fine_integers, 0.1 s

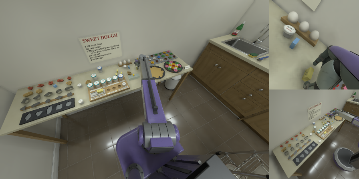R 850 -319 42, 0 0 -100, 100 -10 0, 28, tips 15 15 122, 15 79 123, 7 36 86, -8 32 78, -18 32 70. Base. Camera 23 136 811, 53 -27 -80, -45 -89 0
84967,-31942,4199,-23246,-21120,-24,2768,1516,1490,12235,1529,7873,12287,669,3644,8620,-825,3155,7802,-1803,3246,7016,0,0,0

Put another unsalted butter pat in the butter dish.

84979,-31907,2766,-23331,-21028,-14,1605,1513,2122,12233,1529,6765,12288,664,3620,8587,-825,3125,7727,-1765,3190,7094,-1,-24,0
